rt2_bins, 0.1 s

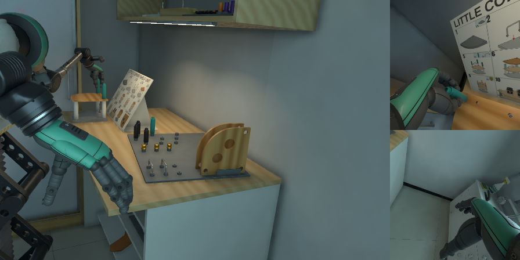R 401 -548 1035, 0 0 -100, 100 0 0, 96, tips 15 -12 123, 21 106 124, 4 106 125, -13 107 122, -28 104 102. L 195 862 972, 2 8 -100, -41 -91 -8, 13, tips 16 -33 124, 22 -61 125, 5 -60 124, -10 -43 56, -22 -42 51. Base. Camera 494 -1023 1303, 14 95 -29, 99 -12 8

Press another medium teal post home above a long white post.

0 128 128 128 128 128 128 0 128 128 128 128 128 128 128 128 128 128 128 128 128 128 128 128 128 128 128 128 128 255 127 128 128 128 128 128 128 128 128 128 128 128 128 128 128 128 128 128
